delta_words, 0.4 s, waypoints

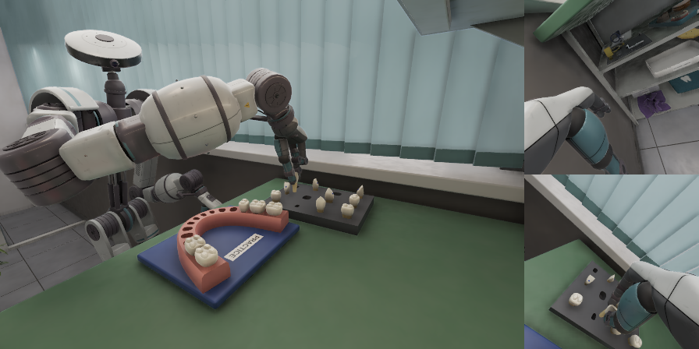R 82 209 646, 11 99 -8, 54 0 84, 3, tips 21 41 153, 24 75 155, 9 55 79. L -245 577 1032, 0 100 0, -94 0 34, 119, tips 21 14 152, 30 -130 154, 6 -130 154. Base. Camera 1423, -1 30 95, 100 4 0

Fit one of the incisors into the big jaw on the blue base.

R left 67 up 28 near 34 tipaway 1 cw 16 tipright 1 close 3t502514495i502484495m500500500 L left 1i500500500m500500500 B500500500
